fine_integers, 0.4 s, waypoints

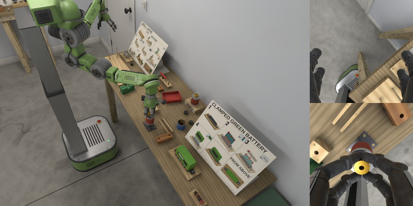R 341 -542 128, 0 0 -100, -68 -73 0, 1, tips 19 -9 146, 18 8 146, -18 10 147, -18 -8 146. L 450 434 188, 17 11 -98, 72 -70 5, 126, tips 18 74 147, 18 -74 147, -18 -74 147, -18 74 147. Base. Camera -77 -1250 1113, 36 57 -74, 87 -49 4
34117,-54228,12803,29212,-11548,-10,137,1884,-916,14572,1842,821,14590,-1842,981,14666,-1842,-809,14590,45035,43384,18780,-28455,-12085,-3164,12610,1842,7399,14658,1842,-7407,14654,-1842,-7408,14654,-1842,7407,14654,0,0,0

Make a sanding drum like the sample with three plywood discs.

34094,-54219,12847,24832,-19210,30,1013,1888,-1462,14691,1842,1428,14680,-1842,1376,14685,-1842,-1421,14685,45056,43412,18739,-28470,-12087,-3155,12610,1842,7402,14656,1842,-7410,14652,-1842,-7410,14652,-1842,7410,14652,-19,20,3
